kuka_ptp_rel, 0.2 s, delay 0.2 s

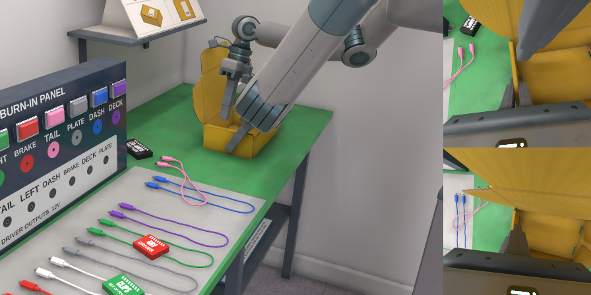R joints 32 14 -46 88 41 -90 34, 582 -40 109, 4 24 -97, 19 -95 -23, 0. L joints 29 7 -75 85 0 -84 85, 540 -26 26, 49 10 -87, 20 -98 0, 9. Torso joints 931. Base. Camera -193 1144 629, 50 -77 -40, -82 -57 7

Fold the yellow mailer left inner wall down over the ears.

R: PTP_REL {A1 -0.28, A2 -0.34, A3 -0.18, A4 -1.82, A5 -0.28, A6 1.47, A7 -0.91}
L: PTP_REL {A1 -0.07, A2 -0.06, A3 0.01, A4 -0.56, A5 -0.01, A6 0.51, A7 0.00}
L: GRIP(7.7)
